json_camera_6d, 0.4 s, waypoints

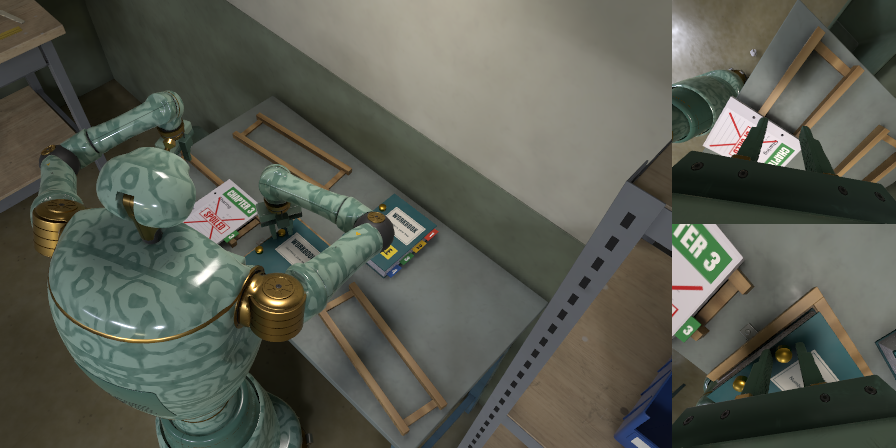R -148 21 1579, 0 59 81, 95 -25 19, 33. L -430 -170 1621, 0 59 81, 37 -75 55, 44. Base. Camera 1353, 1 -59 -81
{"right": {"position": [-0.148, 0.021, 1.579], "rotation": [-0.317, -0.766, 0.559, 0.948, -0.255, 0.189], "gripper": 0.033}, "left": {"position": [-0.430, -0.170, 1.621], "rotation": [-0.930, -0.298, 0.215, 0.368, -0.752, 0.547], "gripper": 0.044}, "base": [0.000, 0.000, 0.000]}

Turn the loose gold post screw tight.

{"right": {"position": [-0.147, 0.021, 1.578], "rotation": [0.153, -0.801, 0.579, 0.988, 0.125, -0.088], "gripper": 0.003}, "left": {"position": [-0.430, -0.170, 1.621], "rotation": [-0.930, -0.298, 0.215, 0.368, -0.752, 0.547], "gripper": 0.044}, "base": [0.000, 0.000, 0.001]}
